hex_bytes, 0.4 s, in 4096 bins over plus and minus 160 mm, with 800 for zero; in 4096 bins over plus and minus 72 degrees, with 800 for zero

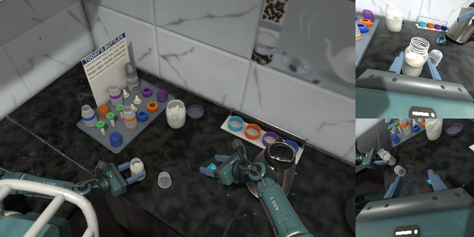R 95 851 507, -61 59 53, 72 14 68, 68. L -174 941 543, 78 25 57, 59 0 -81, 51. Base. Camera 998, -2 77 64, 100 2 0

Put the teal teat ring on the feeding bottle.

6149FB9E57607185DA62C7848048248008008009BA800800800
